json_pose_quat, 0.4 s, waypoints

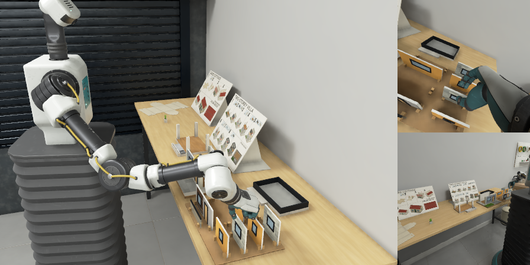R 595 -371 127, -5 31 -95, 97 22 2, 26, tips 15 27 124, 24 67 125, 7 68 125, -10 40 66, -22 39 60. Base. Camera 379 -1262 788, 8 92 -38, 100 -9 0
{"arm": {"position": [0.595, -0.371, 0.127], "rotation": [0.116, -0.614, -0.773, -0.108], "gripper": 0.026, "thumb": [0.015, 0.027, 0.124], "index": [0.024, 0.067, 0.125], "middle": [0.007, 0.068, 0.125], "ring": [-0.010, 0.040, 0.066], "little": [-0.022, 0.039, 0.060]}, "base": [0.000, 0.000, 0.000]}

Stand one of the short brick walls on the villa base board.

{"arm": {"position": [0.595, -0.371, 0.105], "rotation": [0.114, -0.615, -0.773, -0.106], "gripper": 0.019, "thumb": [0.015, 0.032, 0.124], "index": [0.024, 0.063, 0.125], "middle": [0.007, 0.064, 0.125], "little": [-0.021, 0.039, 0.060]}, "base": [0.000, -0.001, 0.000]}
